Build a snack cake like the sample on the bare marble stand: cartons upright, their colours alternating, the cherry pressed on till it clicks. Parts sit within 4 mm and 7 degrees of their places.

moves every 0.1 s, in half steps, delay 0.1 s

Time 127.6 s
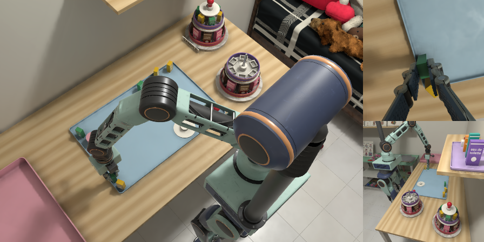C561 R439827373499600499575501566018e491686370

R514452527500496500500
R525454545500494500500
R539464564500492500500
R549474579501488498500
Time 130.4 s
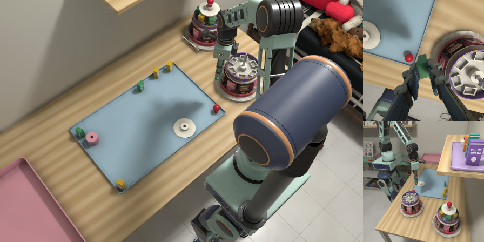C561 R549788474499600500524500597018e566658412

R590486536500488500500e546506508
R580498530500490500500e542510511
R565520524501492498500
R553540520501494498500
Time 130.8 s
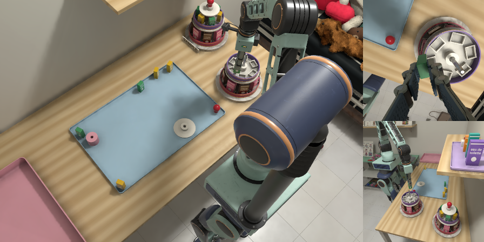C561 R567788481499600500516500599018e574660415

R532546512
R516538505
R503522502
hold
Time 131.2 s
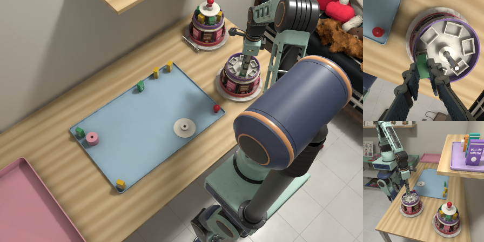C561 R572796483500600500515500599018e577664420

R498500499
hold
hold
hold
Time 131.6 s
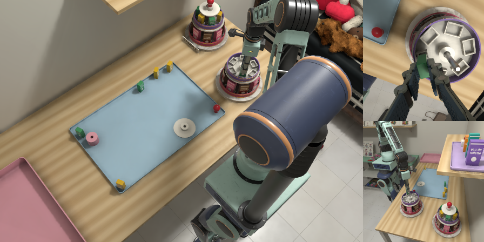C561 R571796482500600500515500599018e577664420

R500506500500498500500
R500512500
R500516500
R500516500
R500516500
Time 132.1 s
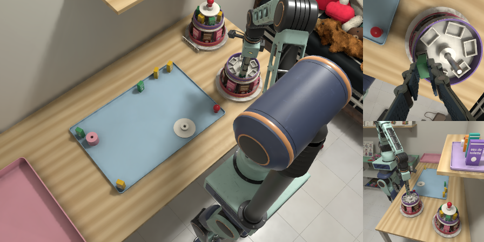C561 R571798483500600500514500599018e577666421

R500516500
R500512500
R500508500
hold
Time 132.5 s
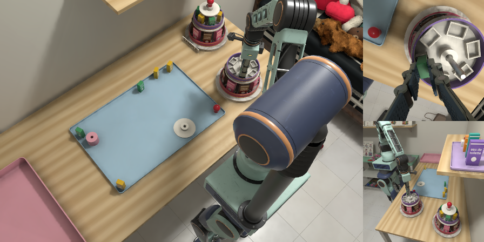C561 R571802483500600500514500599018e577667423

hold
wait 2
R500502500500500500509
hold
hold
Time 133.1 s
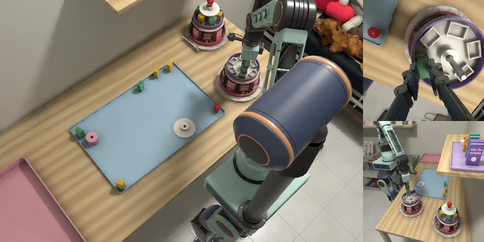C561 R571802482500600500514500599021e577667423

hold
hold
hold
R500480500
R497460498
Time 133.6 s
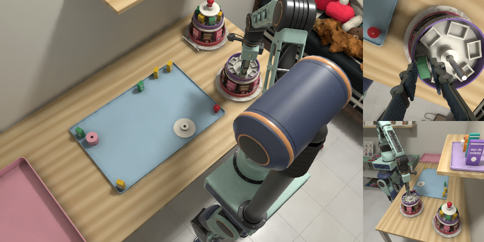C561 R571802482500600500514500599027e577666422

R486448487
R475448476
R461462463499502502500
R449478452
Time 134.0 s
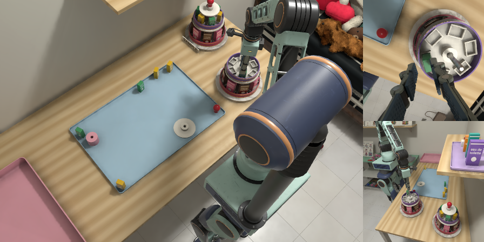C561 R567791479500600501514499599027e574660414

R440498440498504499500
R429510431498504499505
R426516429498504499500
R424516428500504500500
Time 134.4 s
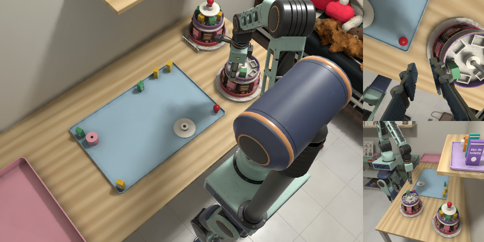C561 R553791465500600500517500599032e567655407

R423514425499504502500
R423514425499504502500
R424516428499504502500
R423516425498504499500
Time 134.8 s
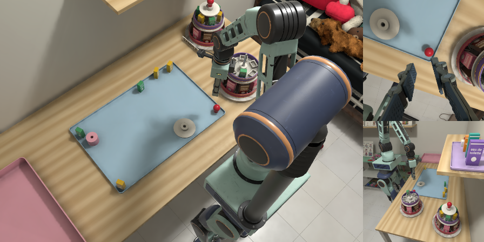C561 R536794449500600501520500598032e559653402

R425514426498504499500
R424514428499504502500
R426516429499504502500
R426516429499504502500
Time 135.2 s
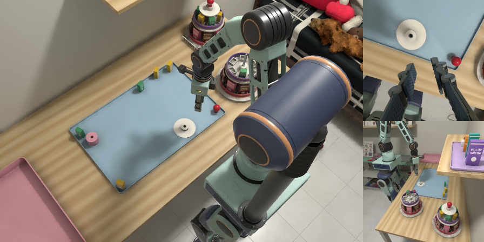C561 R519797433500600500523500597032e550653398

R422516427499504502500
R423516425499506502500
R425516426
R422514427499504502500
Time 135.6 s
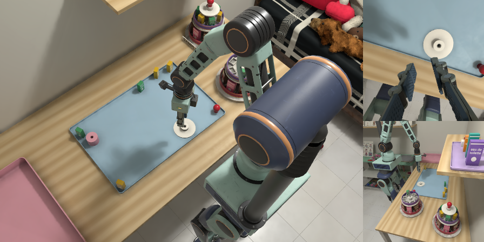C561 R502801417500600500527500596032e538655394

R424514428499504502500
R422516427499504502500
R426516429500504500500
R422514427500504500500
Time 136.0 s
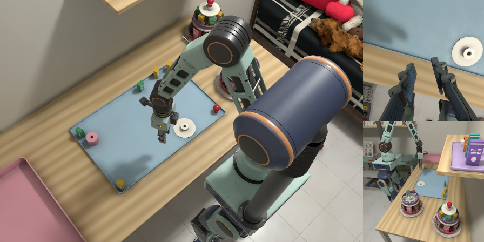C561 R486804401500600500530500595032e526658388

R424514428499504502500
R426514429499504502500
R422516427499504502500
R422516427499504502500
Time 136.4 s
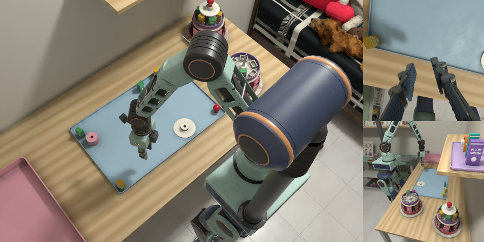C561 R469807385500600500533500595032e514664380

R426516429499504502500
R432518435499504502500
R442530445499504502500
R457542459
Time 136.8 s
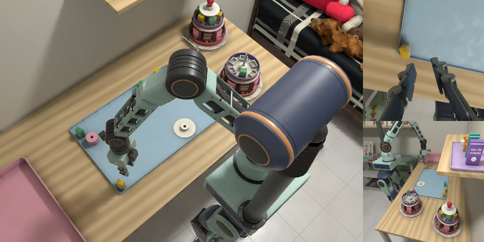C561 R453811370500600500536500593032e503672373

R475542476
R490536489
R497520498
hold
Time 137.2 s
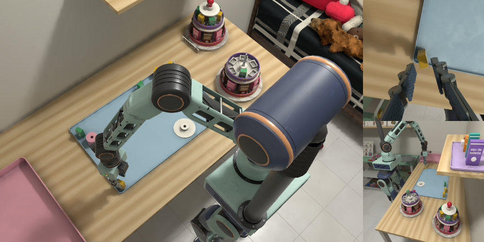C561 R448820365500600500536500593032e498678371

R500500500
hold
hold
hold
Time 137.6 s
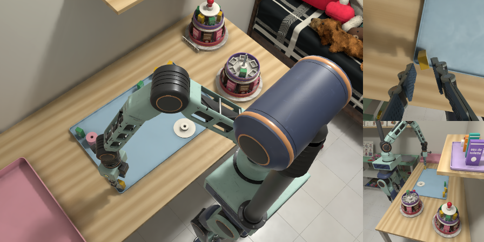C561 R448820365499600500536500593032e498678371

R500508500500502500500
R499520502
R499532502
R500538500
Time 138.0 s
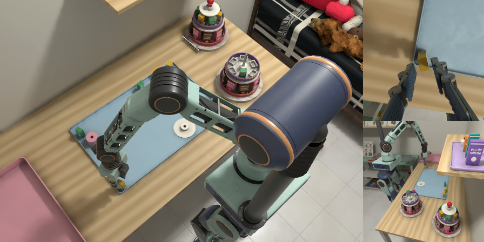C561 R448824365500600500537500593032e496680371

R500530500
R500518500
hold
hold
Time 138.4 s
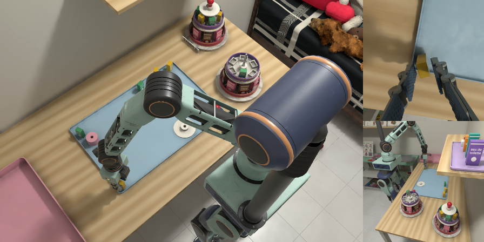C561 R448829365500600500537500593032e493683371

hold
R500500500500500500485
hold
hold
hold
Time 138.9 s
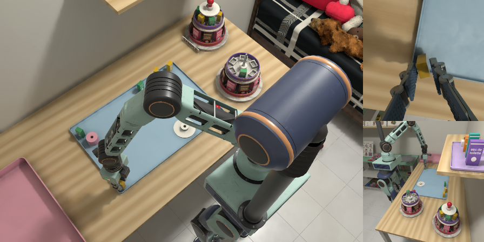C561 R448829365499600500537500593018e493683370

hold
hold
R502480504
R505462512
R511454529
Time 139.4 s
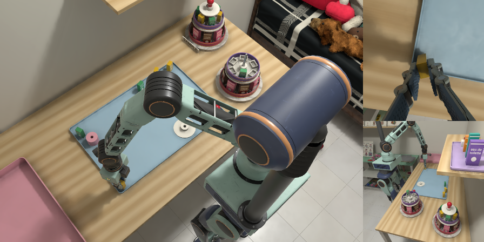C561 R448826366499600500537500593018e496680371

R520456549500498500500
R530464571
R539472588500496500500
R544476595
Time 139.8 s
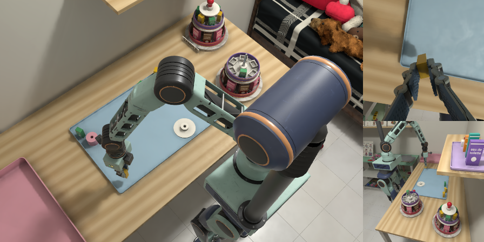C561 R454817379499600500536500593018e504673380

R546478596499496497500
R549478595499496497500
R552476597500496500500
R553476591500496500500
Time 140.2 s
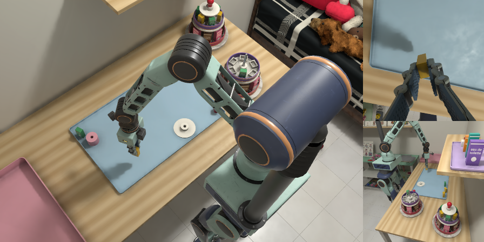C561 R464812400499600499533501594018e514668393

R555478592501496498500
R558478592
R561476591501496498500
R562476589
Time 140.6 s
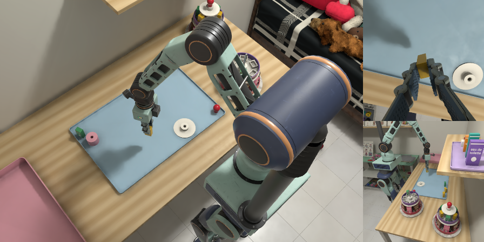C561 R477807420500600499530501595018e525665402

R561478586500496500500
R565478587500496500500
R568476586
R569476584503496499500e556494528
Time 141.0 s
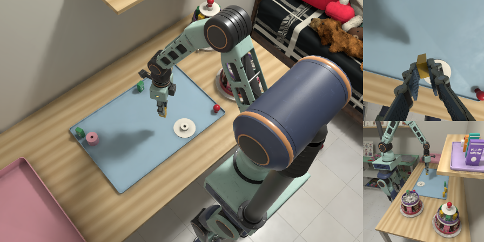C561 R491802439499600499528501596018e537662409

R568478579e552496526
R573476582501496498500e550498522
R573478577500496500500e544500519
R576478577500496500500
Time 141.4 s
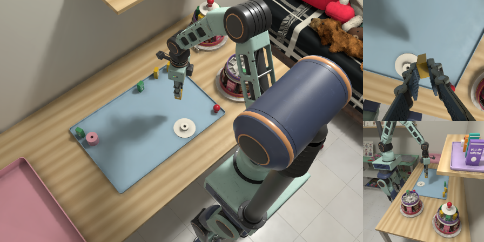C561 R507797457499600500524500597018e549662414

R579476576
R578476573501496498500
R582478571
R583478569500496500500
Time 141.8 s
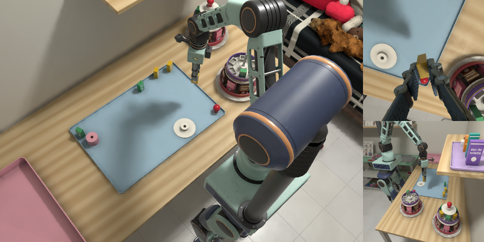C561 R524791473500600500522500598018e558663418

R584478567500496500500
R585478565
R584478563503496499500
R588476563
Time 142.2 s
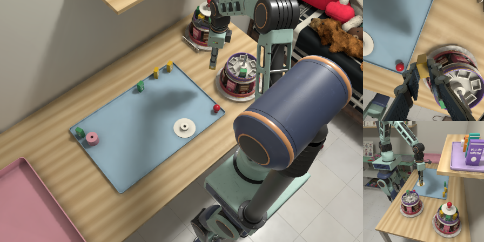C561 R543787488499600500519500598018e567665421

R589476561501496498500
R587480558500496500500
R583486553500496500500
R575502546
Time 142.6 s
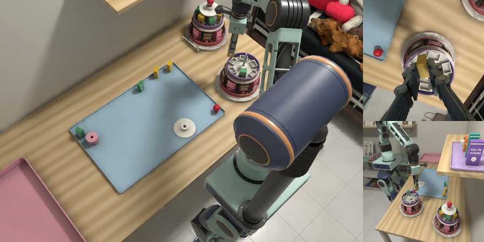C561 R562782501499600500516500599018e576669426

R560522535501498498500
R541546524
R526562515
R514560508
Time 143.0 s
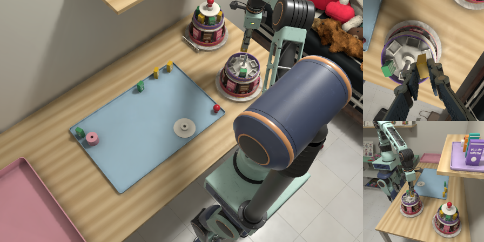C561 R574788508500600499515501599018e580677432

R503544502
R498522499
hold
R500498500
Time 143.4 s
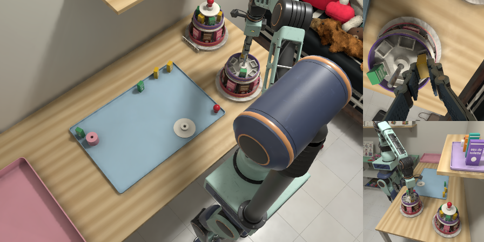C561 R575796508500600500515500599018e580679434

hold
R500500500
R501506498502498501500
R501510498
R501514498
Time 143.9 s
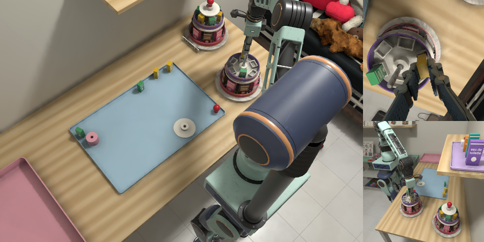C561 R575797508500600501514499599018e581679434

R500516500
R500516500
R500514500
R500512500
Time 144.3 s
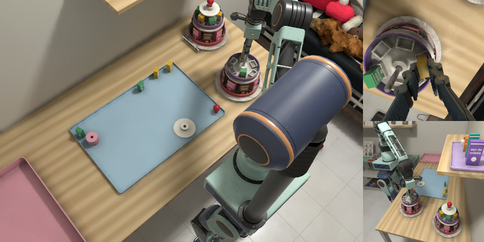C561 R576800508500600501514499599018e581681435

R500510500
hold
hold
R500502500501500498509
